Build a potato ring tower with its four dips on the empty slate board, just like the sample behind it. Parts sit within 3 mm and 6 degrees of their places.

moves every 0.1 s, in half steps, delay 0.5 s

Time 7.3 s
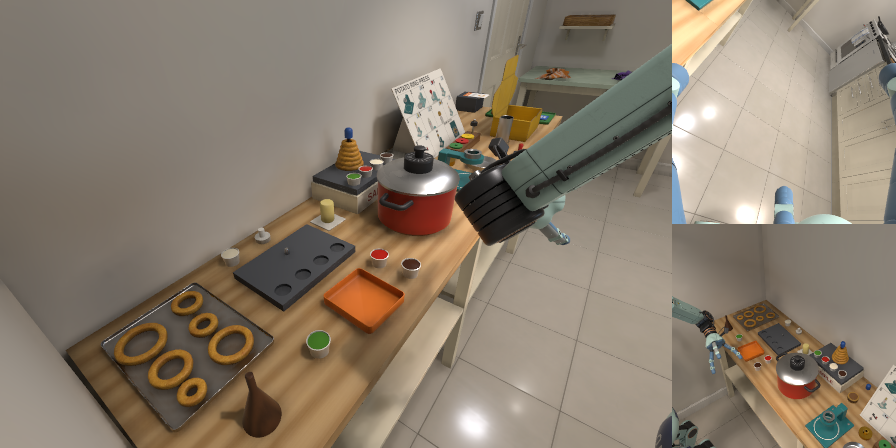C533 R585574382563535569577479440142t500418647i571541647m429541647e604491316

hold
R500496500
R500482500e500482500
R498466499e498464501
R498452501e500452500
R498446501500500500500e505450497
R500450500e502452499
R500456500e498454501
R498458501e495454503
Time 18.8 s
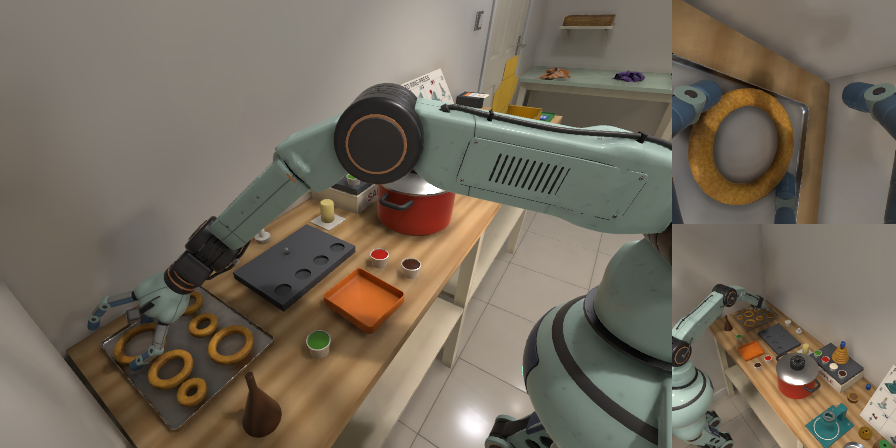C533 R398625354426563476445464575099t500441647i547527646m449532646e513533354

hold
R503486505m507490500
R509466511502502499500
R526458526504508493500t500502500i504503500m502494500
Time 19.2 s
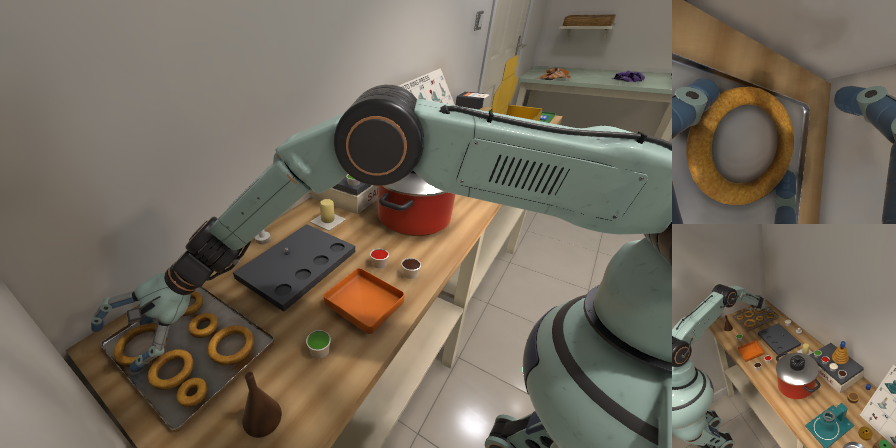C533 R398625355426563476445464576095t500440646i542525646m452530646e512533354

R545468541506516485500t500501500i506504500m501497500
R557480557509522482500
R565486566512528480500i504502500
R569490567514530481500t500507501i498498500m504495500
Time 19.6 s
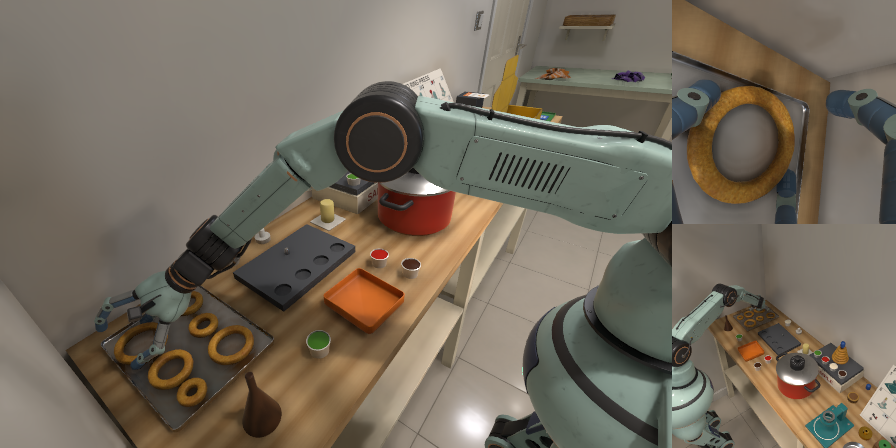C533 R398623355426563476445464576089t500441646i537522646m453529646e513532354

R569492565515532483500t500509501i495497500m507493500
R553496550511524491500i494496500
R533498530507514498500t500507500m507492500
R525500521504510499500i498499500m506491500
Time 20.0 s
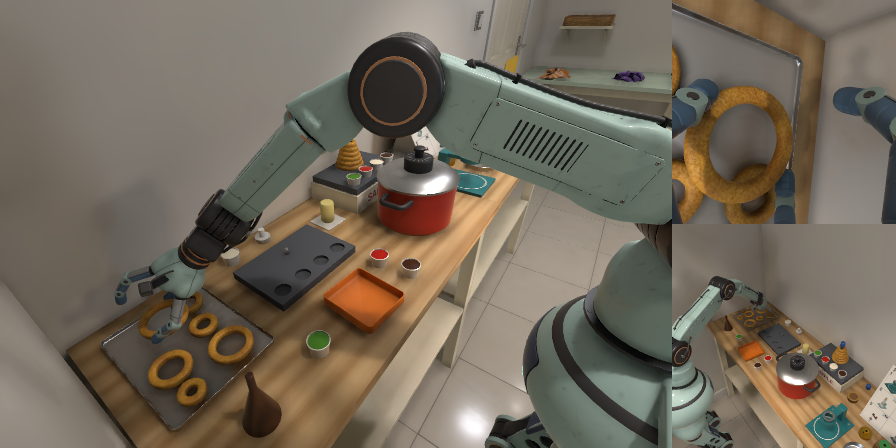C533 R408617365431572489452466580094t500439646i542525647m452529646e517519356

R522500518504510499500t500505500i501501500m505491500
R521498520504510499500t500503500i503502500m504493500
R518498517504508499500i504502500m503494500
R512502510t500502500i504502500m504496500
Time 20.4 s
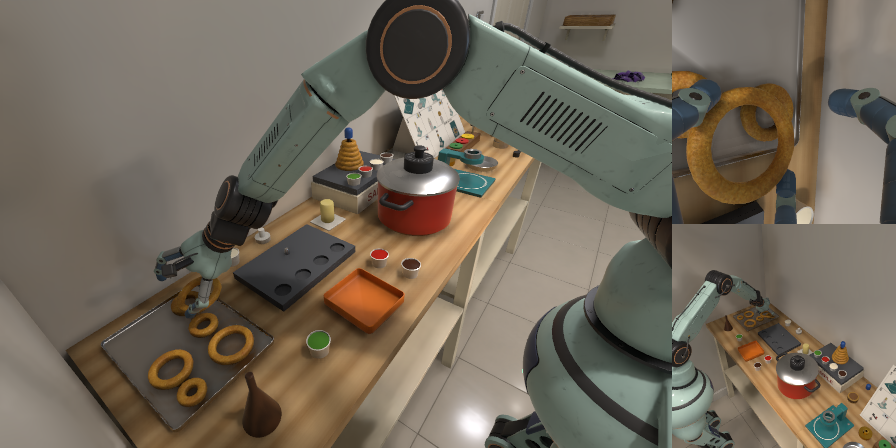C533 R421616378437577509465462586090t500441647i538522647m453530646e523508356

Rm504497500
Rt500505500i499500500m507495500
Rt500508501i496498500m508493500
Rm508492500
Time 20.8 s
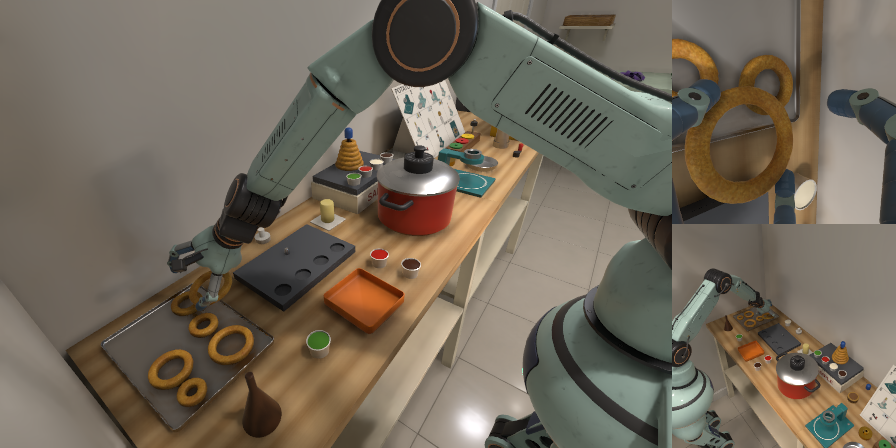C533 R425615383438577515471459587092t500440646i540523647m452529646e524505356

hold
Rt500505500i500500499m505492500
Rt500504500i502501500m504493500
Rt500503500i503502500m503493500
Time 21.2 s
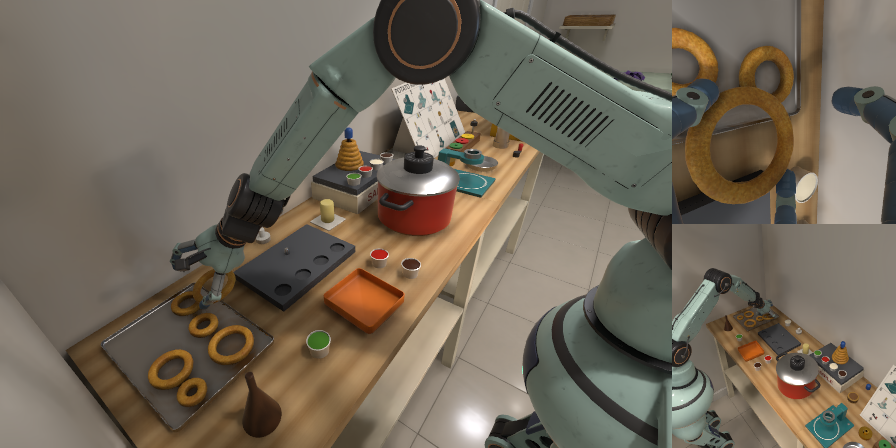C533 R425615383439577516471459587092t500440646i540524647m453530646e524505356

Rt500503500i504502500m502494500
Ri502501500
Rt500506500i499499500m505493500
Rt500508500i496498500m507492500
Rm508492500
R503500503
R507500506t500506501i500499500m506492500
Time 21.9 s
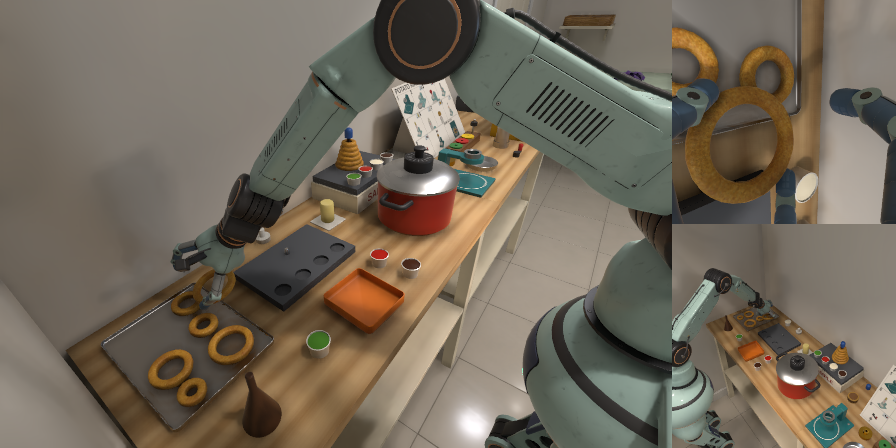C533 R425615383439577516471459587093t500439646i541524646m453529646e524505356

R508500508498500501500t500505500i502501500m504493500
R510500509t500504500i503502500m503494500
R508500508499500504500t500503500i504502500m502495500
R508500508i503502500e505496505
R517504505t500505501i501500500m504494500
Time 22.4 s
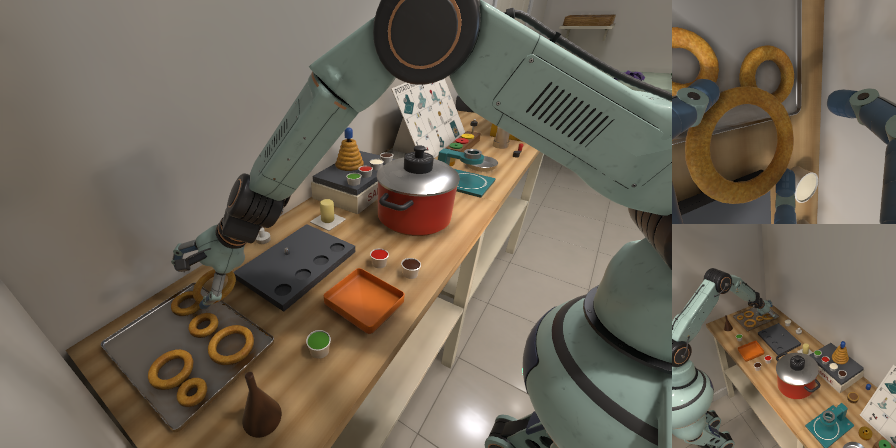C533 R426615383439577516471459587090t500440646i538522646m453529647e525505357

R507496512501500504500t500508501i497498500m507493500
R513542512i496498500m508493500
R512508510i496498500
R513494504501500502500m508492500
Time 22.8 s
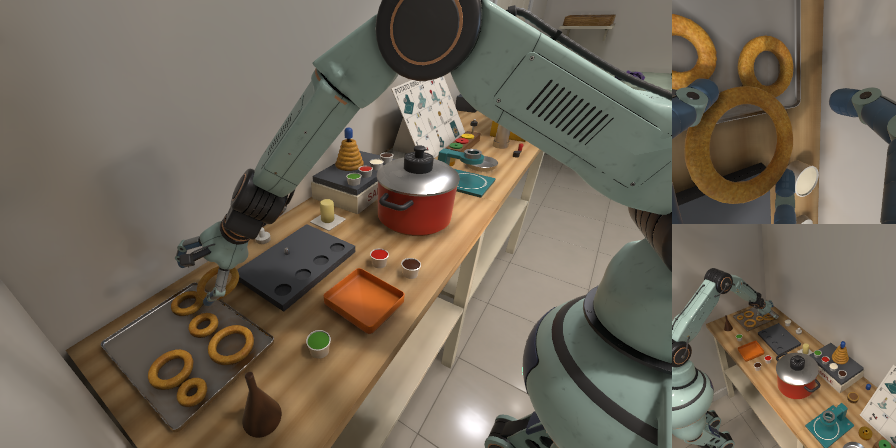C533 R427616385439578515471460587093t500439646i541524646m452529647e527506358

R511498507499500502500t500505500i501500500m505492500
R506502510t500504500i502501500m503493500
R508504510498500501500t500503500i504502500m502494500
R511502507
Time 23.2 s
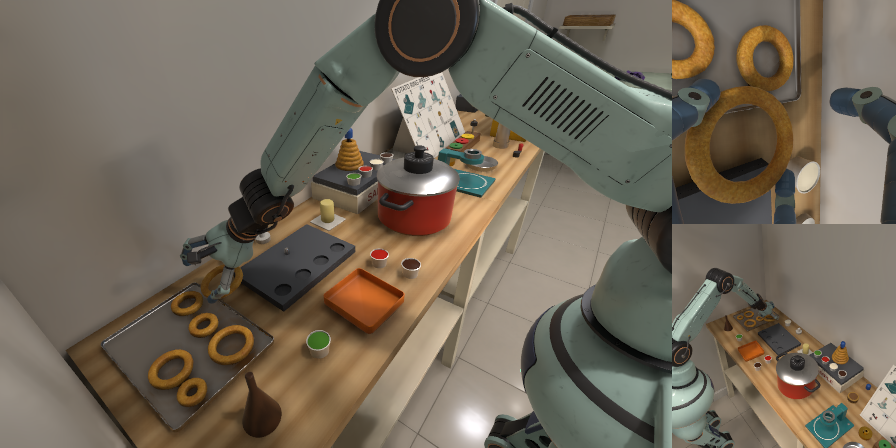C533 R429616388437577514471460587091t500440647i539522646m453529647e526504360

R511500507i502501500m503494500
R506500508499500502500t500507500i498499500m507493500
R506502508t500508500i496498500m508492500
R508502508
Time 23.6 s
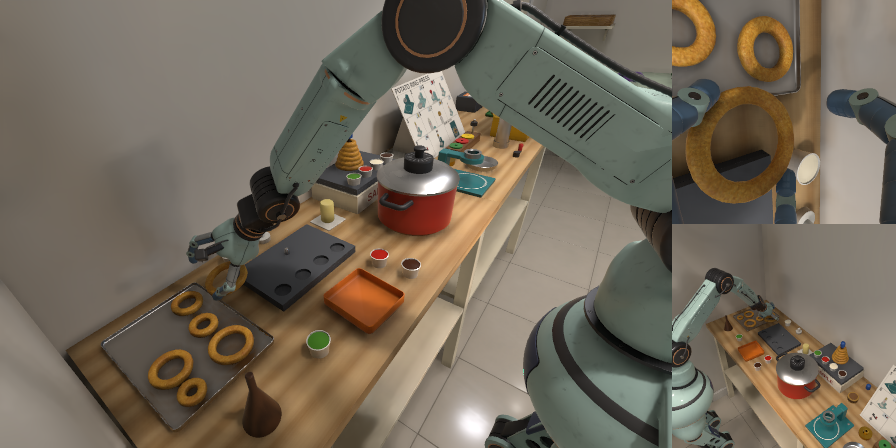C533 R431615389436576514472460587091t500439647i539522646m453529647e527503361

R510500509499500502500
R510500509t500505500i501501500m505492500
R508500508t500504500i503502500m504493500
R506500508t500503500i504502500m503494500
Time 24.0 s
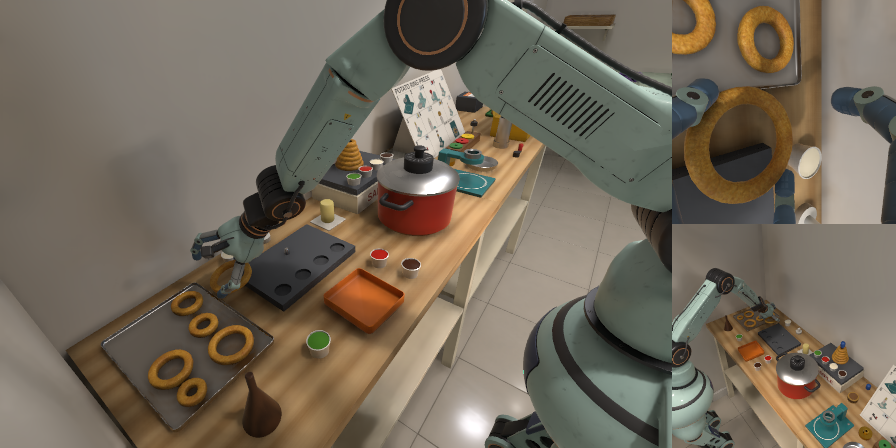C533 R433615390436575514472460588093t500439647i541523646m452529647e528503362

R508500508499500502500m503495500
R508500508
R508500508498500501500t500507501i498499500m506493500
R508500508t500508501i496498500m508492500
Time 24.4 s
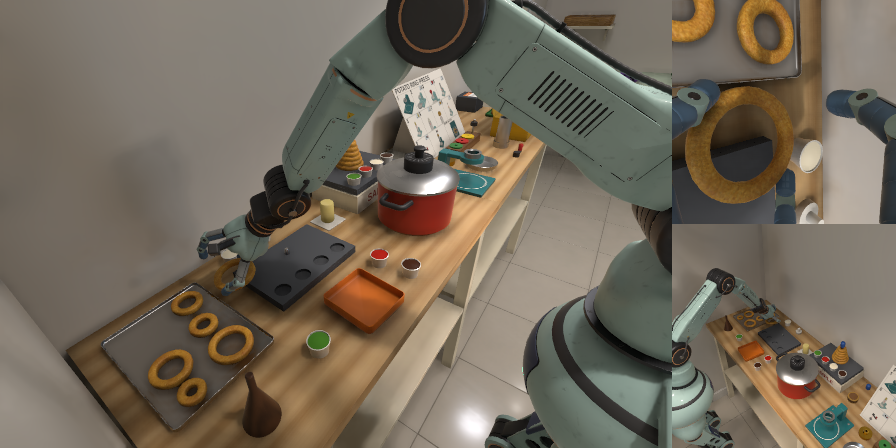C533 R435616392435575513473461588090t500440646i538522646m453529647e529503363

R508500508
R508500508
R508500508499500502500t500506500i500501500m506492500
R509500507t500505500i502501500m504493500
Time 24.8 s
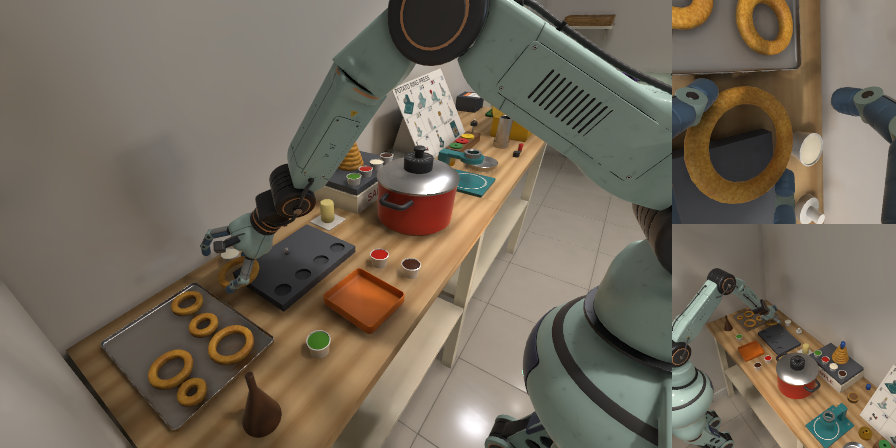C533 R436616394434574513473461588093t500439646i541524646m452529647e530502365

R509502507499500502500t500504500i504502500m503494500
R508502508t500503500i504502500m502495500
R508502508t500504500
R508500508498500501500t500506501i499499500m506493500
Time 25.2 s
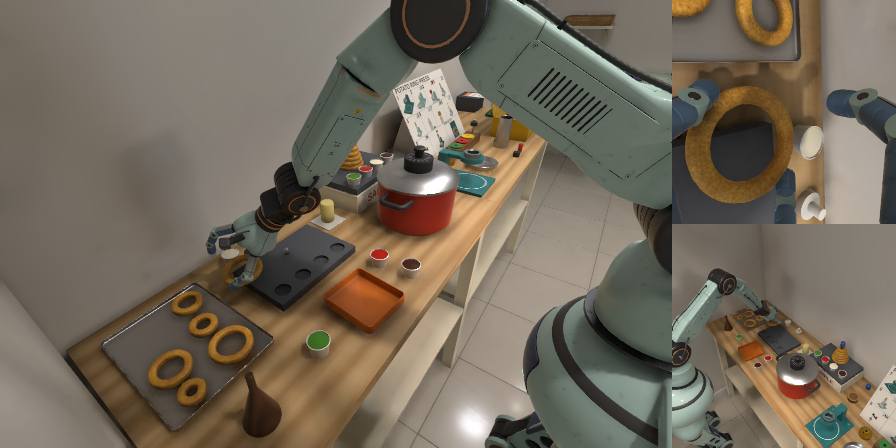C533 R438616396434574512473461588090t500440647i538522646m453529647e531502366

R508500508t500508501i496498500m508492500
R508500508
R508500508499500502500i497498500
R508500508t500507500i499499500
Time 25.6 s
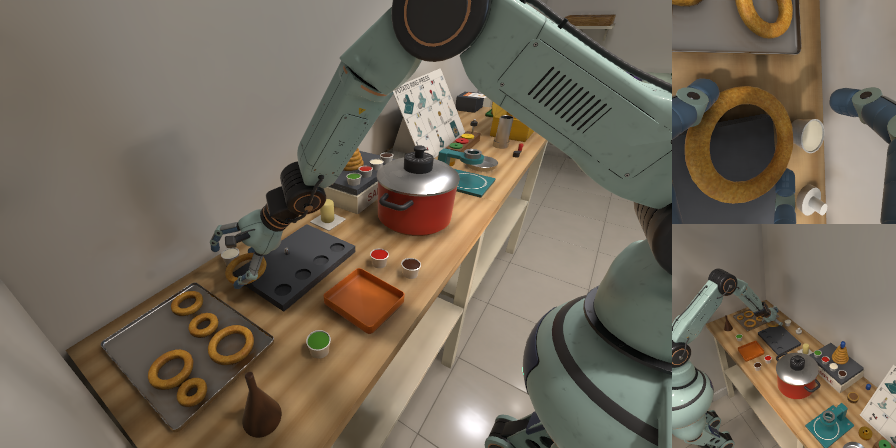C533 R440616398433573512474461588093t500439646i541524646m452529647e532502367

R508500508t500506500i501500500m505492500
R508502508t500504500i502501500m504493500
R508502508499500502500i503502500m503494500
R508500508t500503500i503502500
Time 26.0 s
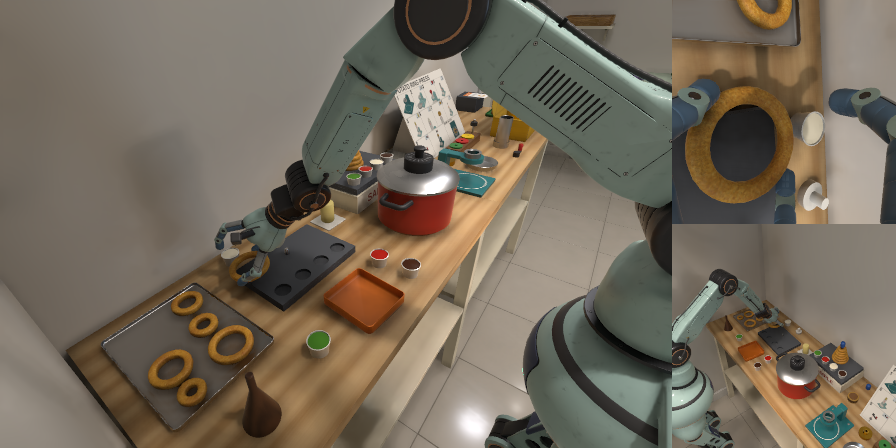C533 R442616400432573511474462589090t500440647i538522646m453529647e533501369

R508500508t500504500
R508500508499500502500t500507500i498499500m506492500
R508502508t500508500i496498499m507492499
R508500508m508492499
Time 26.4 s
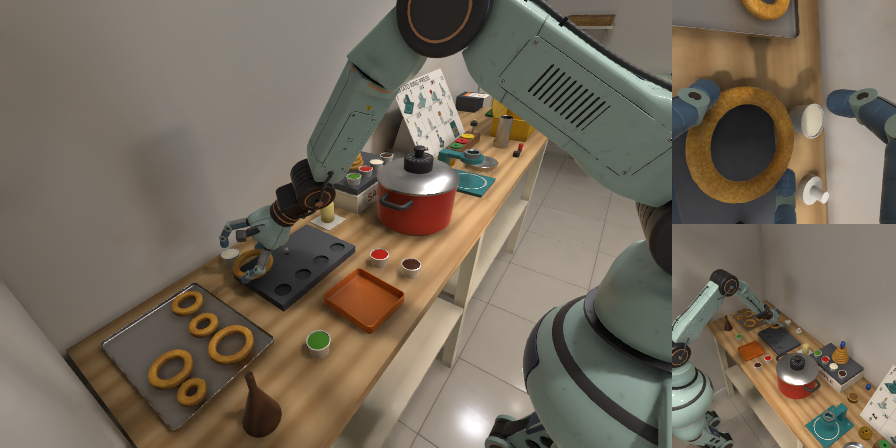C533 R443616401432572511474462589091t500440647i539522646m453529647e533501370

R508500508498500501500i498499500m507492499
R508500508t500505501i502501501m505493500
R508502508t500504500i503502501m503494500
R508502508i504502500m502494500
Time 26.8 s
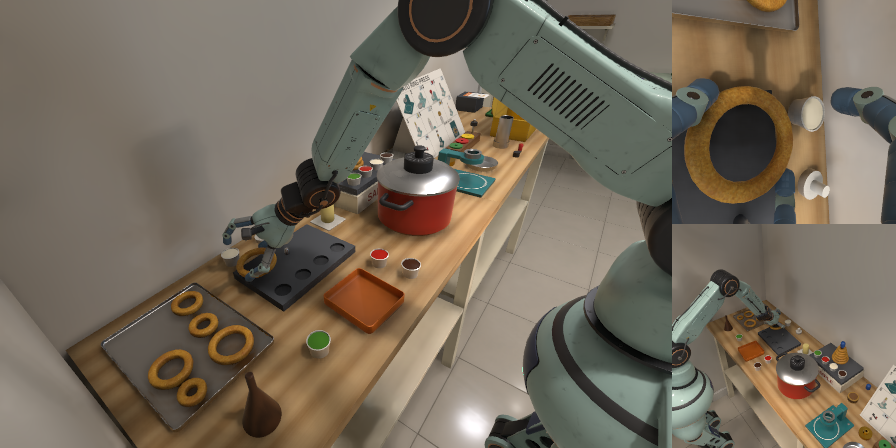C533 R445616403430571511475462589092t500440646i540523646m453529647e534501371

R508500508499500502500t500503500i503502500m502495500
R508500508t500504500
R508500508t500506501i498499500m506493500
R508500508t500508501i496498500m508492500
